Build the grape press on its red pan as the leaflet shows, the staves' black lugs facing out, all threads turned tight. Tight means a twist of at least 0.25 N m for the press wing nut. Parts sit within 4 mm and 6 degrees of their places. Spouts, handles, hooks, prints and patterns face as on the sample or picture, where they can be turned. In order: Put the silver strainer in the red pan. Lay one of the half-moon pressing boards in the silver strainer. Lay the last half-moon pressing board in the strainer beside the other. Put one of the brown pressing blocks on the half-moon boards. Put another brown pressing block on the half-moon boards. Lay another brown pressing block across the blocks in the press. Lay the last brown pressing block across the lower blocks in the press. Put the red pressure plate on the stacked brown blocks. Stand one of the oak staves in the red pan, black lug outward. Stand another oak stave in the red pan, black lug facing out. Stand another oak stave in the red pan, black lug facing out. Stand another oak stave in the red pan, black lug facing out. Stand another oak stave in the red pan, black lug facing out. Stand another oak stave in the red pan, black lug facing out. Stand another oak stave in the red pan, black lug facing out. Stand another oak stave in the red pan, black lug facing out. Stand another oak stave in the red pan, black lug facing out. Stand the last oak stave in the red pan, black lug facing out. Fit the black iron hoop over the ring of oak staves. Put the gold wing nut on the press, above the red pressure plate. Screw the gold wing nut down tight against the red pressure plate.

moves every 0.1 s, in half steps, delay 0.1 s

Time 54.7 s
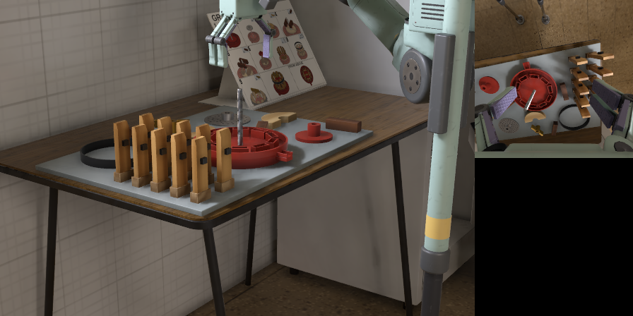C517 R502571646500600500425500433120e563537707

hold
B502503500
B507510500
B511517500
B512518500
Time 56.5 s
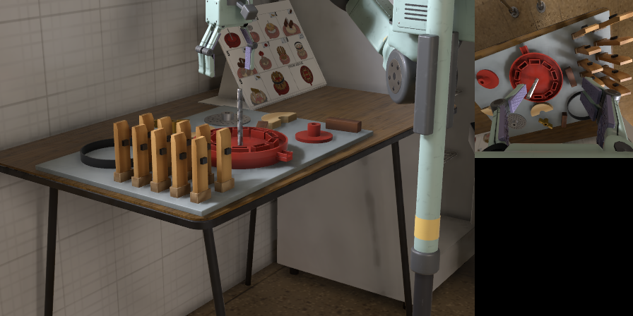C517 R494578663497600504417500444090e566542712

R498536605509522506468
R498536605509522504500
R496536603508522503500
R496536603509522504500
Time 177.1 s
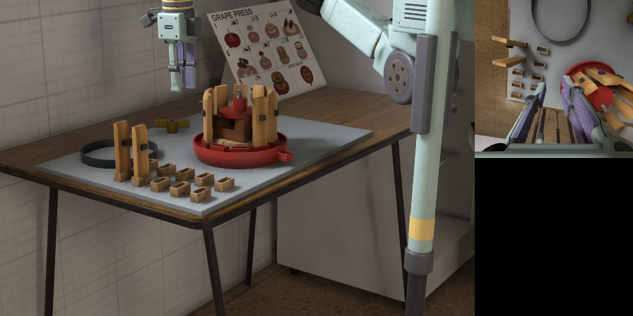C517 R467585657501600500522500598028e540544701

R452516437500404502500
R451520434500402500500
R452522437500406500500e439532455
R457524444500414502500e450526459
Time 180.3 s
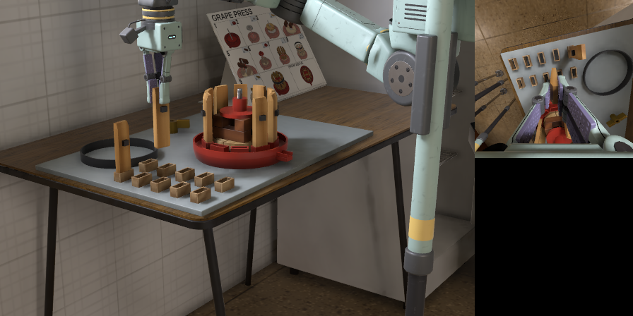C517 R463586642499600500438499578011e533545696

R596504556498552498500
R596506556498552498500
R594508555500552498500e601498546
R588510552500548498500
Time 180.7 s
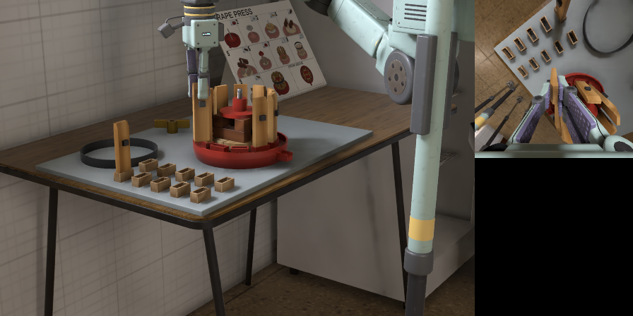C517 R483587654499600500470500595011e553542708

R576514544498540498500
R552518529498528498500
R529518517500516498500
R513510508500508498500
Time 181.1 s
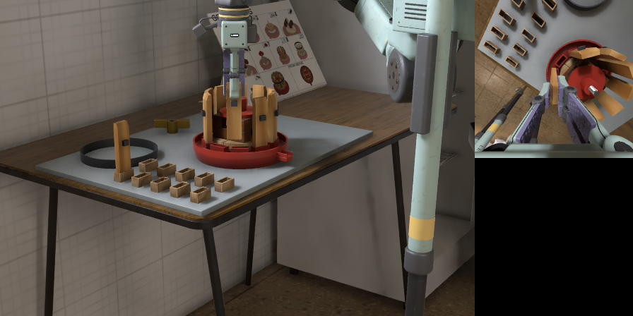C517 R499590663500600500499500600011e573543714

R504504503500502500500
hold
hold
R500508500
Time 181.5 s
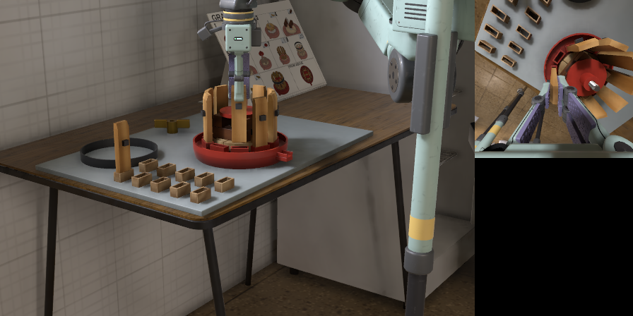C517 R500591664500600500501500600011e573543715

R500518498
R500526500
R500526500
R500524500
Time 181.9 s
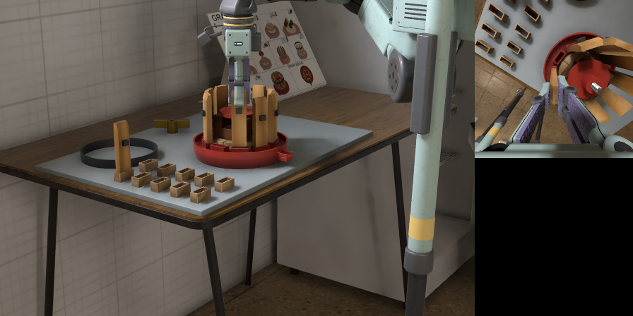C517 R500595664500600500501500600011e573545715

R500520500
R500512500
hold
hold
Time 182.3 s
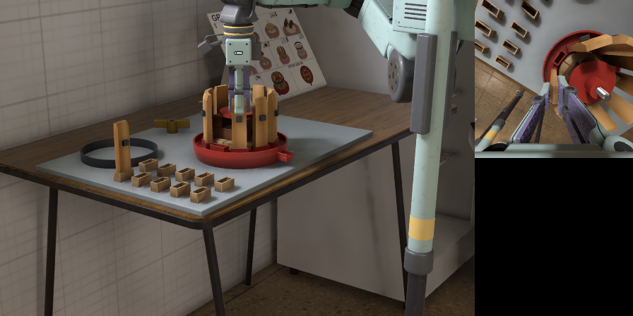C517 R500598664500600500501500600011e573546716

R500500500500500500513
hold
hold
hold
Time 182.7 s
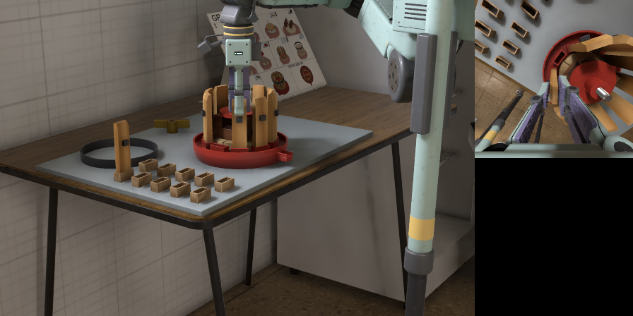C517 R500598664500600500501500600024e573546716

R500498500
R500484500
R498464500500500500504
R492436497500498500500
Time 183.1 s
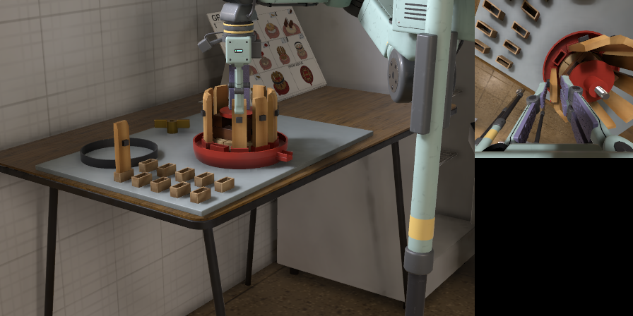C517 R500596664500600500501500600024e573546716

R483418493500492500500
R454426484500480500500
R427452475500468500500
R408486468500460500500
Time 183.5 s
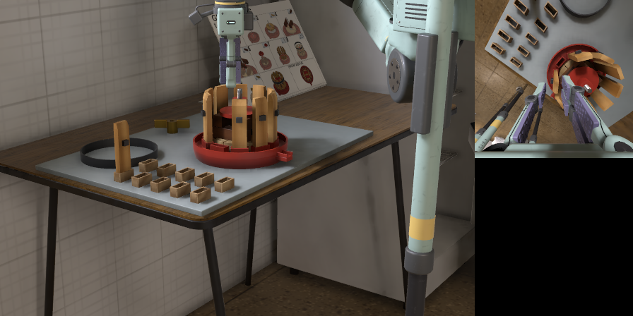C517 R493581661500600500491500600028e569540712

R405510465502456500500
R403518465502456500500
R403520465500456502500
R402520466500456502500
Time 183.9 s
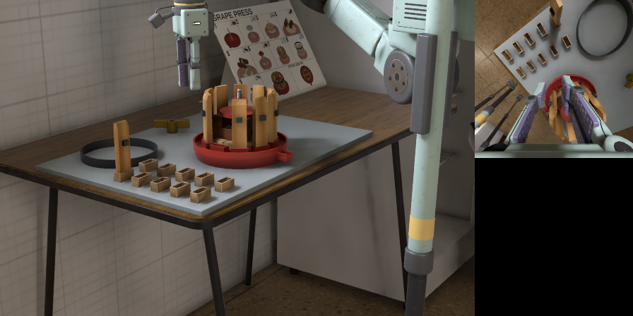C517 R471582653501600500458500591028e543542702

R401520464500456502500
R403524465500458502500
R404528467502456502500
R414532471502460502500
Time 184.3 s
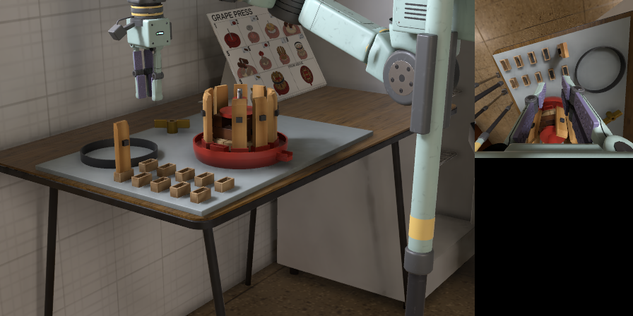C517 R450587646501600500431501573028e526546690

R429536475502468502500
R452534483500480502500
R477526494500490502500
R492516499
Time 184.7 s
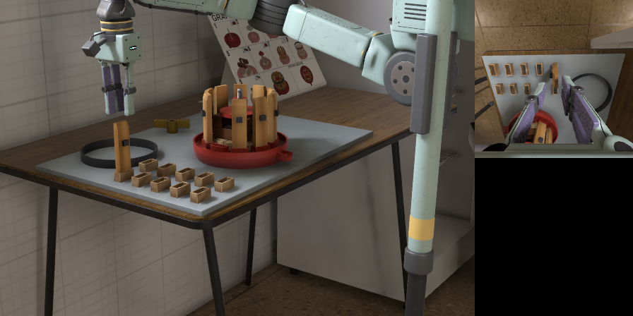C517 R440593642501600500420501560028e518551682

R498506500
hold
hold
R500512500
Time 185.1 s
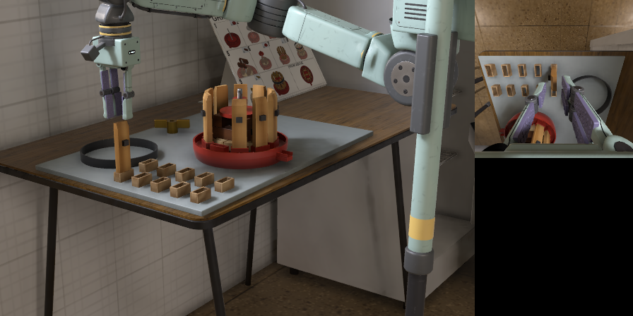C517 R439594642500600500420500560028e518551683

R500526500500502502500
R502538500
R502540500
R500534500
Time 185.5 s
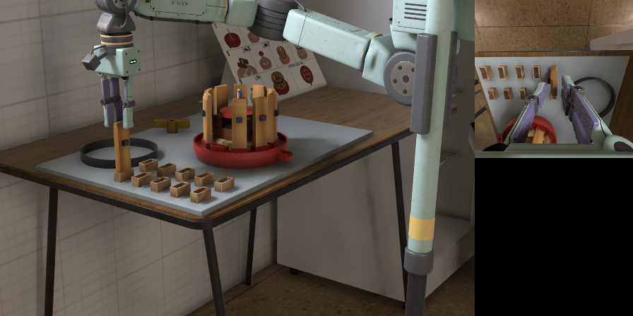C517 R440601642500600500421500561028e519554685

R498522500500500500472
R500512500
R500506500
R500502500
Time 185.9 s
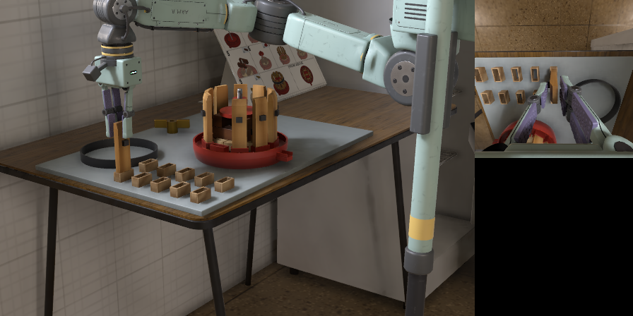C517 R439604642500600500421500561014e518556685

hold
hold
R500482500
R502462500
